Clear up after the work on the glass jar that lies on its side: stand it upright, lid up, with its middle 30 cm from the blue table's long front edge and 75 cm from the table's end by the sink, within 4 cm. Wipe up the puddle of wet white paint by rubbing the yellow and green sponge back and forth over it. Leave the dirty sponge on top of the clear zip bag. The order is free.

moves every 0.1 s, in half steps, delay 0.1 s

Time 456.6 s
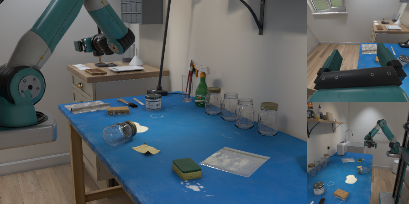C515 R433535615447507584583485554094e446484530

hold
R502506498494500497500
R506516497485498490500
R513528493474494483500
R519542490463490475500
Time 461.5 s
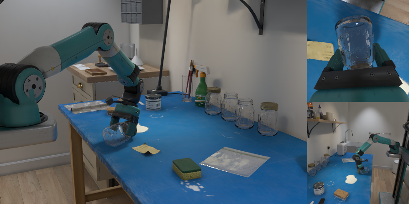C515 R465623591473589462418500558078e452525560

hold
hold
hold
hold
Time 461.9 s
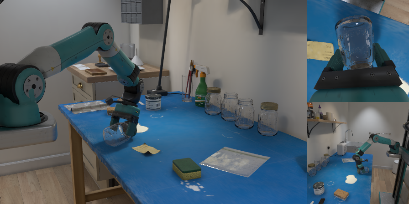C515 R465623591473589462418500558078e452525560

hold
hold
R500476500
R502452500503500494500
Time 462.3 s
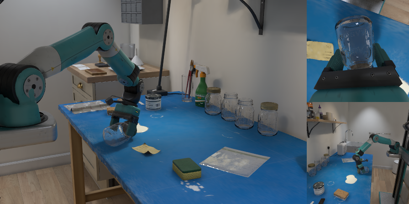C515 R465622591473589462418500558078e452525559

R506428503509506479500
R513416506517512462500
R531420510524516450500
R551436514527516445500
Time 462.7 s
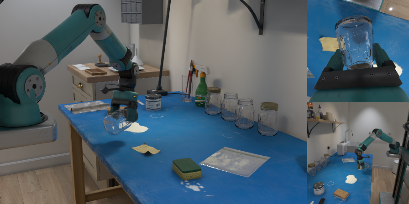C515 R468607591490596472423510563078e446510556

R567458516531518445500
R572474519532518447500
R576484521534518448500
R576486523536518448500
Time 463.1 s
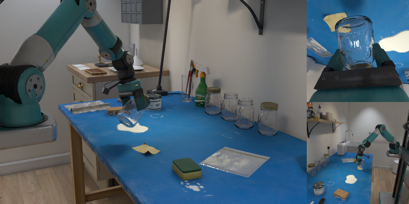C515 R482599595527596493440522577078e439498551

R578488523540518448500
R580492525542516451500
R577500529544514453500
R575514531544512453500
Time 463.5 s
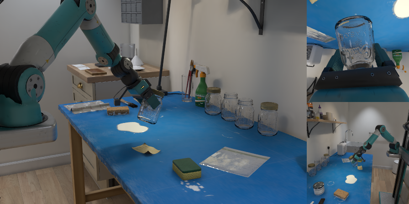C515 R499597600561578514458517589078e439500552

R561540527541510457500
R542562521536506464500
R519560510523504478500
R508548503511502491500
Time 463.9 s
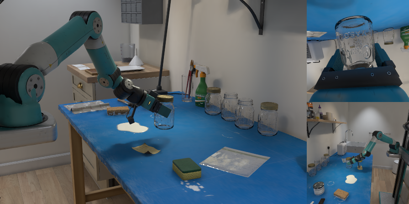C515 R511606605581551528467502594078e442515560

R502524500
hold
hold
R500500500
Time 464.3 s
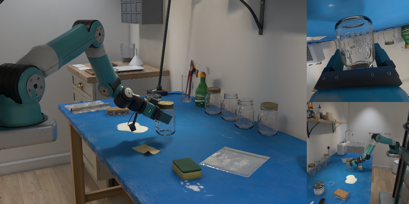C515 R511610605583549529467500594078e443523563

hold
R500502500
R500506500
R500510500
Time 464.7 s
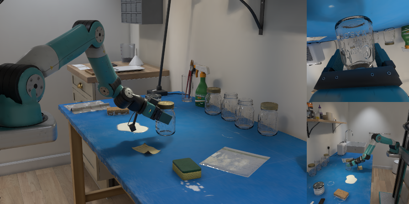C515 R511611605582549529467500594078e443523563

R500512500
R500510500
R500508500
R498510500
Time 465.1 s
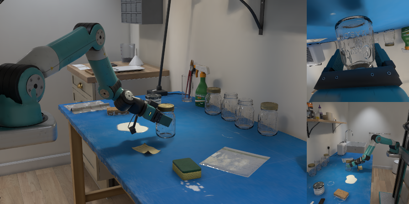C515 R512613606582549529467500594078e444525564

R498510500
R500498500
hold
hold
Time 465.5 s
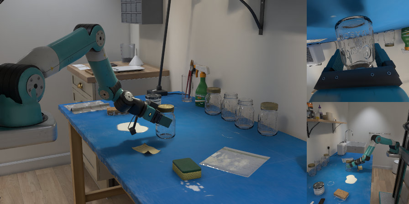C515 R512614606583549529467500594078e444526564

hold
hold
hold
R498500500500500500516
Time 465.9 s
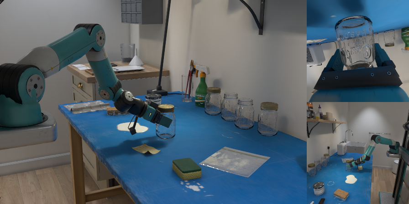C515 R512614606582549529467500594078e444526564

hold
hold
R500500498
R498498498
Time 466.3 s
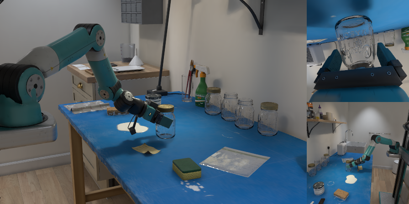C515 R511614606582549529467500594094e444526564

R491486495
R477470491
R459448485500500504500
R446434476497502508500
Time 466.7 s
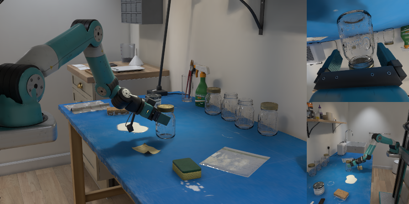C515 R508610604582549529467500594094e442522563

R454438446494510515500
R468450416493518523500
R496476393493530527500
R518500379495542528500
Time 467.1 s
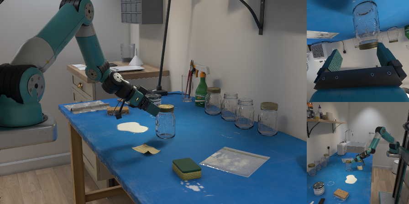C515 R499597591577560520476499597094e436504556

R533516375497554524500
R534516377500562520500
R536518381500570514500
R535516391501570510500
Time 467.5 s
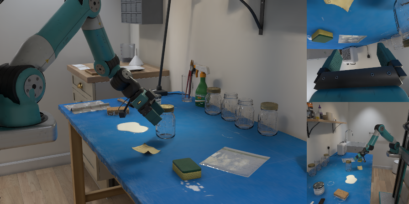C515 R506600564568573489517499598094e443498548

R534518401501570506500
R535516405502570504500
R537518410500570502500
R543518406500572502500
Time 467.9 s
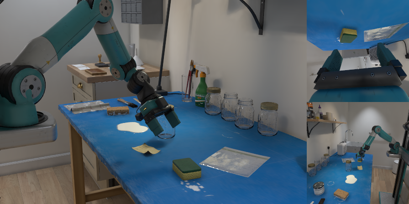C515 R513604542550576458565500576094e454502544

R544518415500564500500
R544518421500556500500
R533514443500538500500
R525510461500524500500
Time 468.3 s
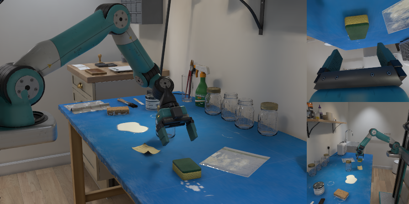C515 R522608524526576440592500540094e467510539

R512504481
hold
hold
hold
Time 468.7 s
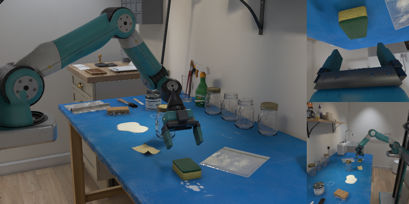C515 R524609521521576439594500533094e471513536

hold
R500500500
hold
hold
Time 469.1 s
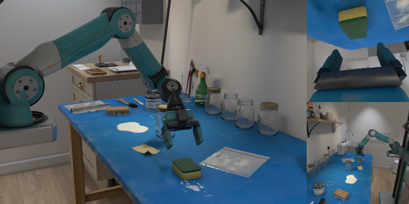C515 R524609521522576439594500534094e471513536

hold
R503514494500502500500
R503530490
R506548485
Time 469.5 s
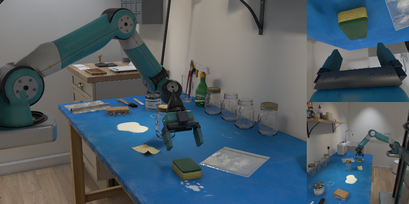C515 R525611520521576439594500533094e472514536

R506556481
R507556479
R506544485
R505534489
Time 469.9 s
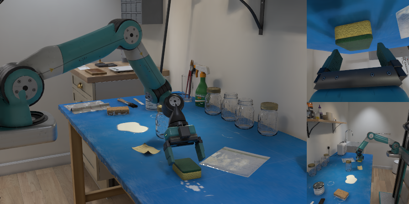C515 R526622516521576438595500533094e476522536

R503524492
R500512496
hold
hold
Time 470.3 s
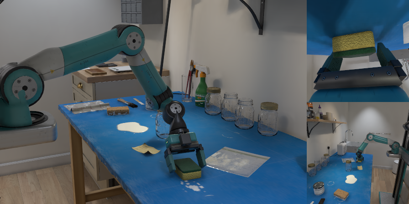C515 R527627515521576439594500533094e478526535

R500500500500500500460
R500500500500500500460
R500500500500500500460
R500500500500500500471
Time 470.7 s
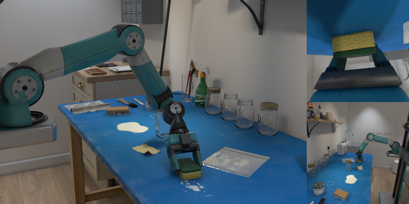C515 R527627515521576439594500533059e478526535

R500500500
hold
hold
R500502500500500500496
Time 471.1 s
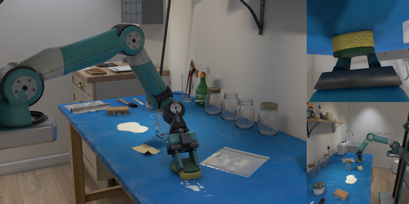C515 R527626515521576438594500533043e478526535

hold
hold
R498482500
R496460504500498500500
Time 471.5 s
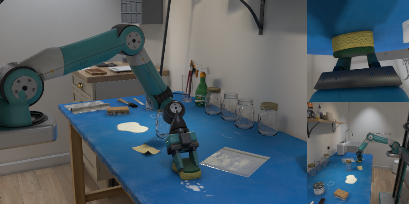C515 R527626515521576438594500533042e478526535

R486436516500488500500
R474422531500480500500
R454424553500472500500
R437440571500466500500
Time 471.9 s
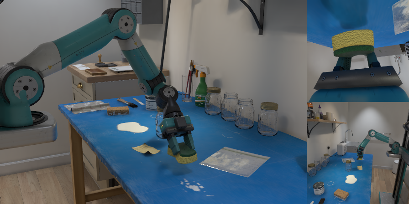C515 R522611520528576441590500543042e472514536

R430450582500460500500
R428458584500456500500
R425462590500452500500
R429466594500450500500
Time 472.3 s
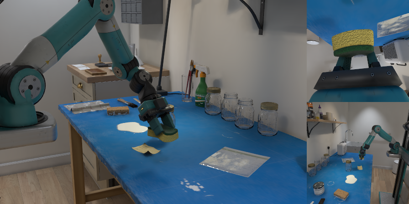C515 R507601538545576453572500569042e455500542

R438472597500450500500
R441476606500446500500
R447486611500446502500
R452490615500446500500
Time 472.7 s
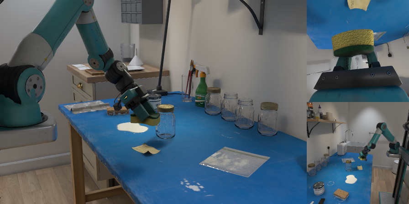C515 R493595560560576474540500592042e438493546

R462498620500444500500
R467504623500442500500
R476510622500446500500
R479514624500446500500
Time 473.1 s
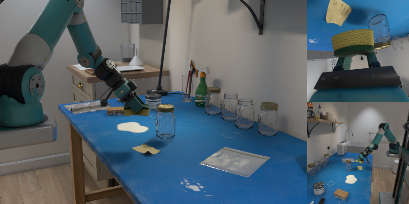C515 R485595586565576501499500600042e430494551

R487522627500446500500
R496528624502450500500
R510540618502454502500
R524552605502456502500
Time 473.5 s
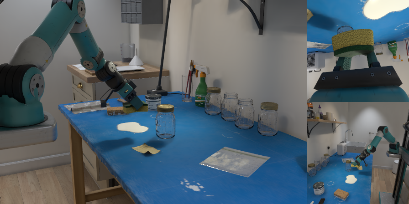C515 R483600614560576525461500592042e429502557

R536572585500460500500
R539586561500466500500
R532590538502474500500
R518580520502480500500
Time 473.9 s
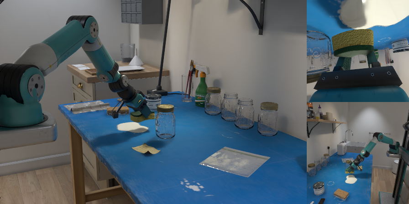C515 R490616631551576540437501578042e438519564

R509560507
R506540499
R502520498
hold
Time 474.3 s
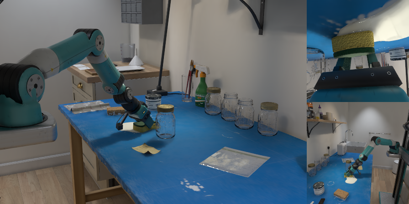C515 R491626633548576544432500573042e443530566

hold
hold
hold
hold
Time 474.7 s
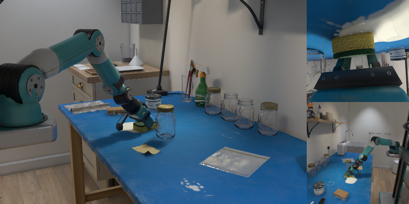C515 R492627633548576544432500573042e443531566

R489506511
R475506525
R461506542
R450506551
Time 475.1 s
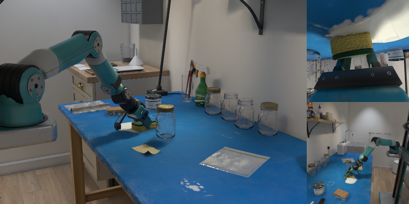C515 R488627636549576544432501574042e441532567

R445506556
R447506554
R452506547
R464504534
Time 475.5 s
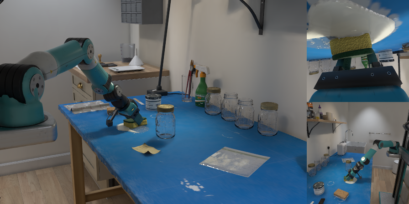C515 R478627648549576544432501574042e433538571

R477488522
R482474518
R470478531
R456494547
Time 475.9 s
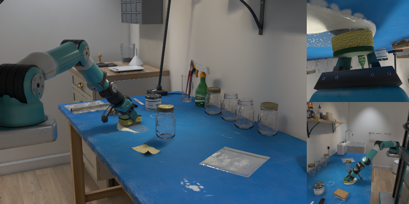C515 R473623653548576544432500573042e429540572

R461518540
R484530518
R498524504
R502510498
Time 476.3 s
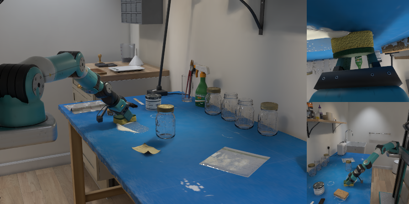C515 R466626660548576544432500574042e424550574

R505508493
R512508487
R523506476
R535506462
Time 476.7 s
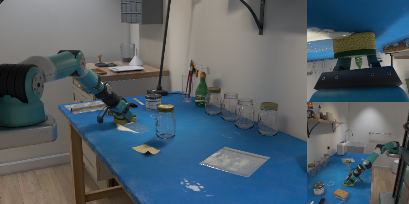C515 R467627659548576545432500573042e424549574

R551506446498500500500
R562506435
R567506429
R564506431
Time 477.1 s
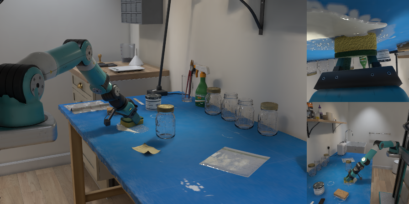C515 R478627648548575545432499573042e431540572

R558506438
R544502453
R526488469
R516474480
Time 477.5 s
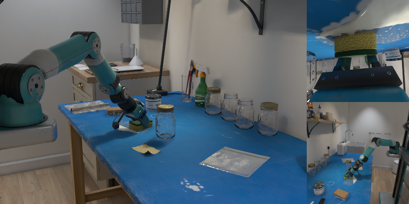C515 R487627637548576545432500573042e439533568

R521478478
R527494473
R521516476
R509530489
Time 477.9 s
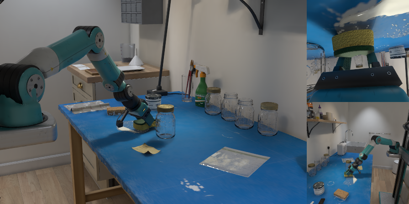C515 R492624632548576544432500573042e443528565

R502524496
R500508498
R496490498
R487476490
